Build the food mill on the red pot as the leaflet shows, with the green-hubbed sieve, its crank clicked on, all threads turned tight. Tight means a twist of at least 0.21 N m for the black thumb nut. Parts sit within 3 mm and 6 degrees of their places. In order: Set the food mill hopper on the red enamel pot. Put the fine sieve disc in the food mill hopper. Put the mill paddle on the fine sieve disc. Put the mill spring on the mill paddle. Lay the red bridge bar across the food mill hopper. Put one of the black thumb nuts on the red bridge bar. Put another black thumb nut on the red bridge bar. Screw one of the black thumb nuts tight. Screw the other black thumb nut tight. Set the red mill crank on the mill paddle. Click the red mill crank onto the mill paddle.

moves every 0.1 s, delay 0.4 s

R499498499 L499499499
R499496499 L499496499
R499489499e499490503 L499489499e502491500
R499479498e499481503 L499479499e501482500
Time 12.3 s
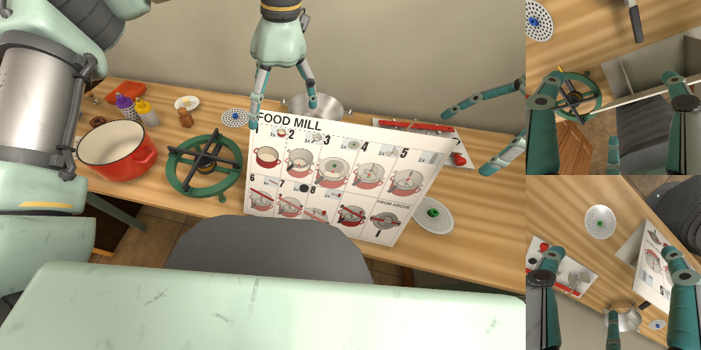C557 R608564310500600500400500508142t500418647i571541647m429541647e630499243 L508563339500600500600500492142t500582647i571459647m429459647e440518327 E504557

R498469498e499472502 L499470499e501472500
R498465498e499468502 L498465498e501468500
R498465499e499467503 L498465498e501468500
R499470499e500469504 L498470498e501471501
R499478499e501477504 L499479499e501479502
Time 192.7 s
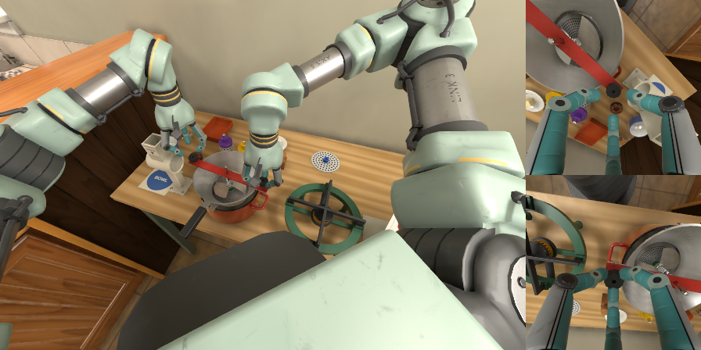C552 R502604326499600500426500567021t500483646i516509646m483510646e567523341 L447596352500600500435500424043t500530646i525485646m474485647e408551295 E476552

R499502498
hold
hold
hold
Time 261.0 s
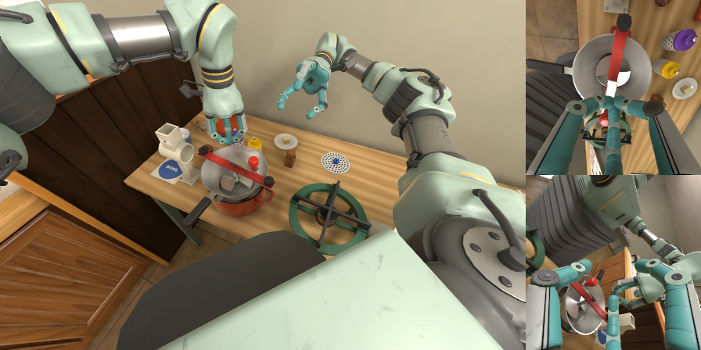C552 R522561353451517414421450535071t500457647i537522647m462522647e584555340 L480585345499600500466500594002t500510645i507497644m492497644e427524298 E476552

L499512498500474500500t500491495i489506493m511506493
L499506498t500498499i497502499m502501499
Lt500502501i502499501m498499501
hold
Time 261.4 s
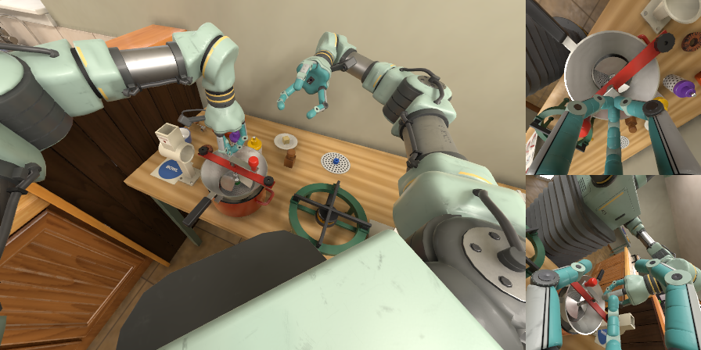C552 R522561353451517414421450535071t500457647i537522647m462522647e584555340 L479594345499600500421500562000t500508644i505498643m494498643e425531299 E476552

Li501500500
Lt500496498i495503497m505502498
Lt500489494i486508491m514507492
Lt500484490i480511485m520511485
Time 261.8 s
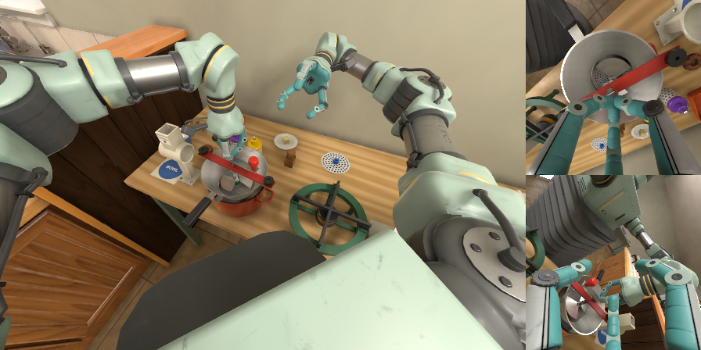C552 R522561353451517414421450535071t500457647i537522647m462522647e584555340 L479596345499600500414500552002t500510645i507497645m492497644e425532299 E476552

Lt500491495i489507493m511506493
R498498495 Lt500498499i497502498m502501498
R498498494 Lt500502501i502499501m498499501
hold
R499499495
Lt500496498i495503497m505502497
Lt500489494i486508491m514507491
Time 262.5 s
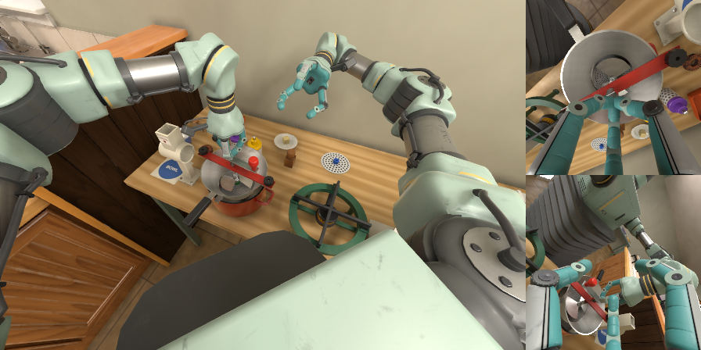C552 R522561353451517414421450535071t500457647i537522647m462522647e584555340 L479596345499600500414500552000t500509645i506498644m493497644e425532299 E476552

Lt500484490i480511485m520511486
L500500498t500491495i489507492m511506493
L502503497t500498499i497502498m502501499
L503506497t500502501i502499501m498499501
L503506497m498499501
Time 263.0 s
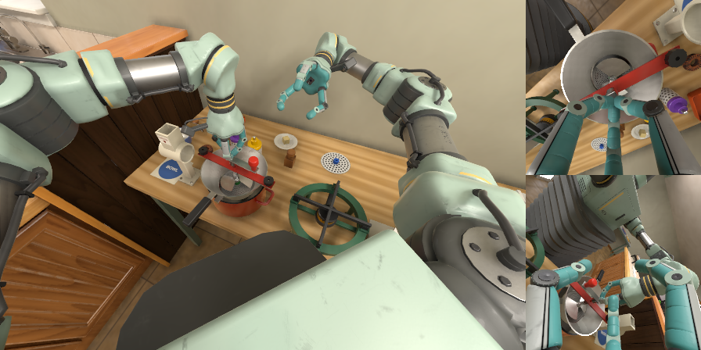C552 R522561352451517414421450535071t500457647i537522647m462522647e584555340 L479596345499600500414500552000t500508644i506498643m494498643e425532299 E476552

hold
Lt500496498i495503497m505502498
Lt500489494i487508491m514507491
Lt500484490i481511485m520511485
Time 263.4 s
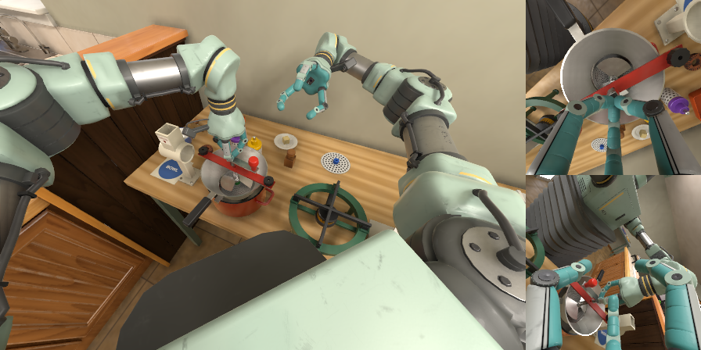C552 R522561352451517414421450535071t500457647i537522647m462522647e584555340 L480597344499600500415500552002t500510645i507497644m492497644e426533300 E476552

Lt500491495i489507493m511506493
L499500498t500498499i497502499m502501499
L499502498t500502501i502499501m498499501
L499505498m498499501
L500507498
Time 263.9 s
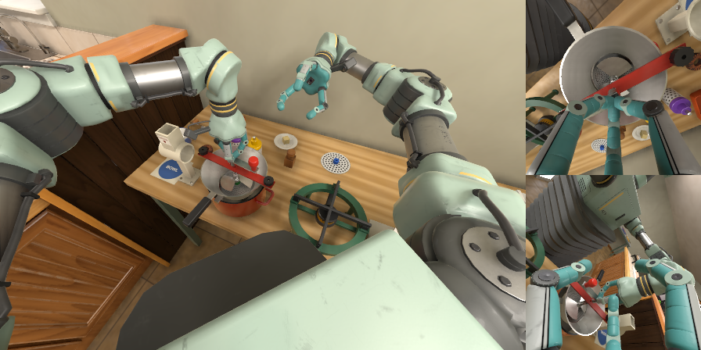C552 R522561352451517414421450535071t500457647i537522647m462522647e584555340 L480598344499600500415500552000t500508644i506498643m494498643e426534300 E476552

L500510498t500493497i491506495m509505495
L500512498500500499500t500487493i483511488m517510488
L500513498t500485492i481511486m519511486
L500514497
L501514497i482510487
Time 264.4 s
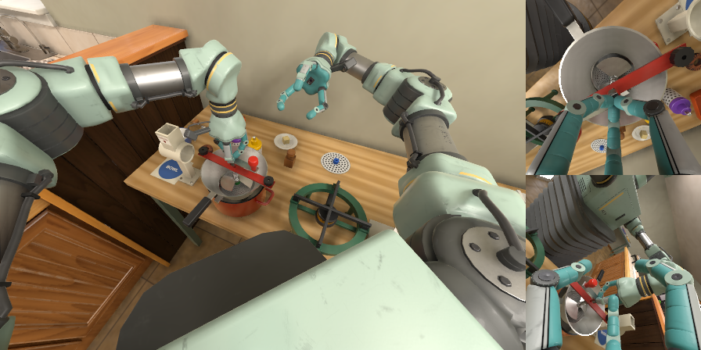C552 R522561352451517414421450535071t500457647i537522647m462522647e584555340 L480599345499600500414499552001t500509644i508497644m493497644e426534300 E476552

L501514497
L501515497i481510487
hold
Lm518510487
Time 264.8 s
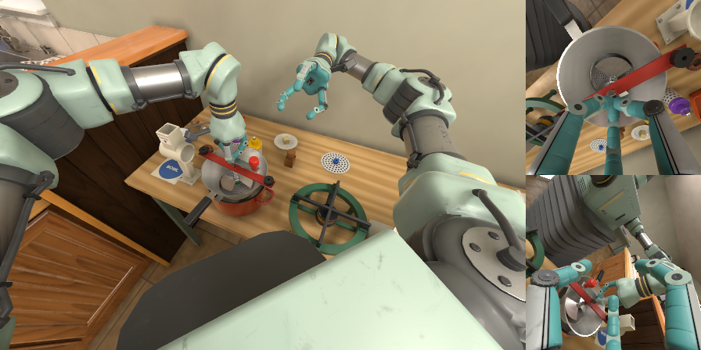C552 R522561352451517414421450535071t500457647i537522647m462522647e584555340 L480599345500600501414499551000t500507643i506498643m495497643e425535300 E476552

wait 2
L500504498499500500500
L501506497
L502503497t500494497i489505493m510505493
L502499497t500509501i505496500m494496500
Lt500519503i516489503m483490503
L501498497t500521504i517489504m483490504
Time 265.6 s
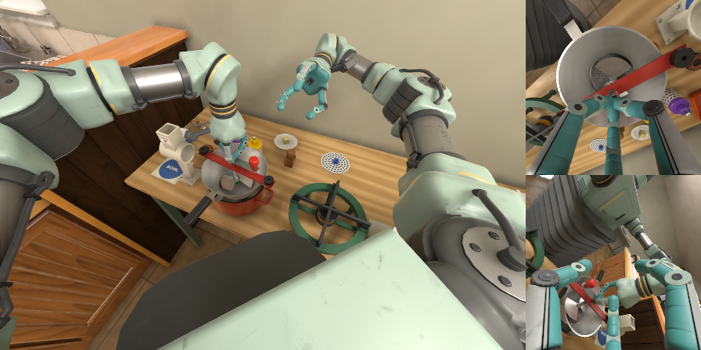C552 R522561353451517414421450535071t500457647i537522647m462522647e584555341 L480599345500600501414499551000t500507643i506498643m495497643e426535301 E476552

Lt500519504i516490504m485491504
Lt500507502i513492503m490495502
L499500497t500501500i512493502m497498500
Lt500497500i503498501
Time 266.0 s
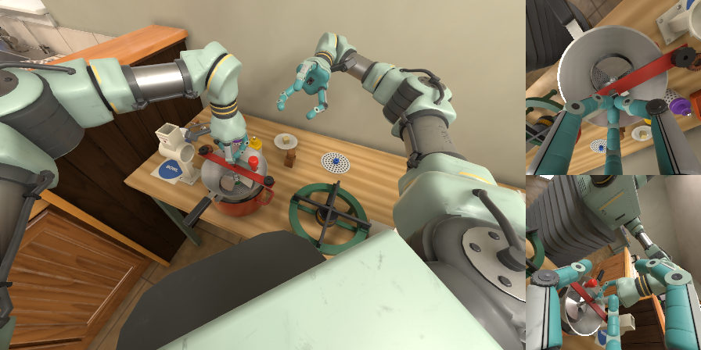C552 R522561352451517414421450535071t500457647i537522647m462522647e584555340 L480599345500600500414500551015t500518644i512493644m487492644e426534300 E476552

Li498501500
hold
hold
L499503499
